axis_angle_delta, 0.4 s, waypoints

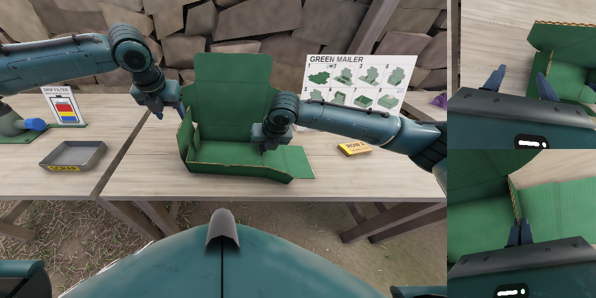R 482 -145 827, 33 -2 -94, -5 -100 0, 2. L 512 161 944, 37 -4 -93, -9 -100 1, 64. Base. Head 0 46. Camera 110 0 1206, 70 0 -72, -1 -100 0

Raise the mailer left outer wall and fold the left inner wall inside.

right position: 0.0 0.0 -0.1; rotation: -0.91 -0.29 0.31 0.3; gripper: 0.0
left position: -0.6 -6.4 -2.8; rotation: 1.00 -0.01 0.00 0.5; gripper: 7.8
base: 0.0 0.0 0.0
head: -0.1 0.0
